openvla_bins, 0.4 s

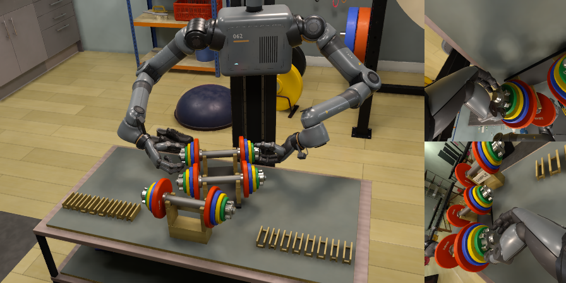R -116 58 1577, 98 8 17, 0 89 -46, 53, tips 17 10 124, 26 79 124, 6 80 124, -13 40 66. L 170 35 1572, -98 -11 19, -9 -60 -80, 49, tips 17 -14 124, 27 -79 125, 6 -80 125, -13 -40 66. Base. Camera 1727, -6 -85 -53

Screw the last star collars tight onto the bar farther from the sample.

127 126 129 98 130 129 85 129 142 126 128 125 128 128 124 126 128 128 126 128 127 127 135 128 128 64 129 118 126 128 133 127 128 133 126 128 128 127 128 128 128
